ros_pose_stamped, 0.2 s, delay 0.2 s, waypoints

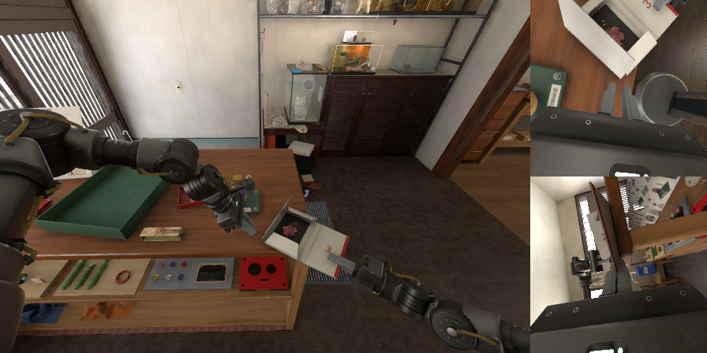R 481 -125 1, 36 93 1, 0 1 -100, 1. L 501 119 64, 10 -51 -85, -98 -18 0, 13. Base. Camera 135 14 555, 78 13 -62, 17 -99 0
right_pose: {position: {x: 0.4811, y: -0.1252, z: 0.0007}, orientation: {x: -0.693, y: 0.129, z: -0.130, w: 0.698}}
right_gripper: {position: 0.0008}
left_pose: {position: {x: 0.5008, y: 0.1186, z: 0.0644}, orientation: {x: 0.741, y: -0.615, z: 0.209, w: 0.174}}
left_gripper: {position: 0.0129}
base: {forward: 0.0000, left: 0.0000, turn_left: 0.000}

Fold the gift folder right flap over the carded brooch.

right_pose: {position: {x: 0.4982, y: -0.1302, z: 0.0006}, orientation: {x: -0.706, y: 0.034, z: -0.036, w: 0.706}}
right_gripper: {position: 0.0016}
left_pose: {position: {x: 0.4997, y: 0.1200, z: 0.0637}, orientation: {x: 0.743, y: -0.616, z: 0.202, w: 0.166}}
base: {forward: 0.0002, left: 0.0000, turn_left: 0.000}
